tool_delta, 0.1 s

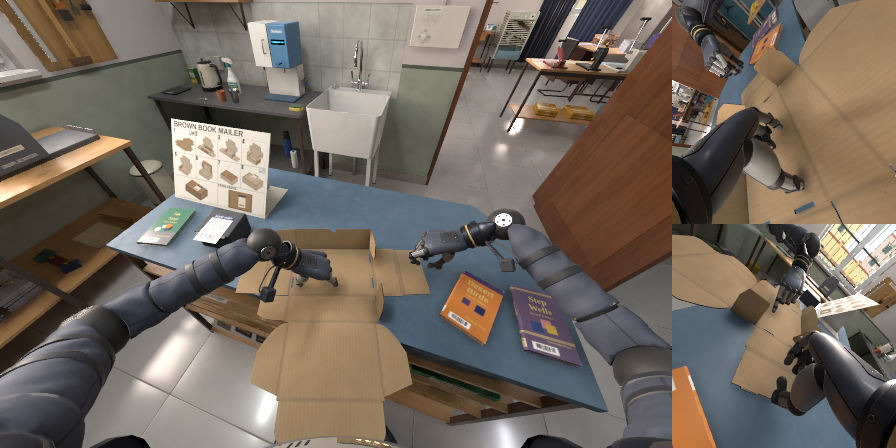R 243 536 359, -22 98 2, -97 -22 9, 10, tips 18 29 106, 17 65 108, 6 43 74, -10 40 66, -21 39 59. L -51 574 322, 0 99 15, -100 0 0, 58, tips 15 3 124, 15 -96 125, 6 -44 74, -9 -41 66, -21 -39 59. Base. Head 0 46. Camera 590, 0 72 70, 100 0 0

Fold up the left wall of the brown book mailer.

R480476522501500500501t500500500i500500500m499500500r500500500l501500500 L503501514500501500485t504486502i501506501m500500500r500500500l500500500 B500500500
